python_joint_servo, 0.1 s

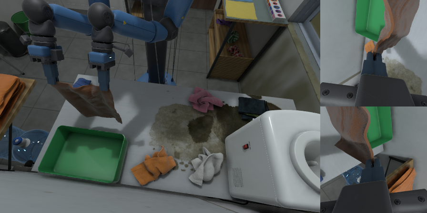R joints 13 7 126 8 -96 -99, 543 -291 1083, 61 0 -79, 79 0 61, 3. L joints -44 22 104 -25 -96 -56, 541 -94 1083, 61 -1 -79, -79 0 -61, 4. Torso joints 763. Base. Camera 823 145 1540, -45 -5 -89, -14 99 2
right.servo_j([0.230, 0.116, 2.206, 0.143, -1.678, -1.735])
right.gripper.move(0.003)
left.servo_j([-0.761, 0.377, 1.821, -0.434, -1.670, -0.978])
left.gripper.move(0.004)
torso.move(0.763)
base.move(0.000, 0.000, 0.000)

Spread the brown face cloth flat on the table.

right.gripper.move(0.006)
left.gripper.move(0.006)
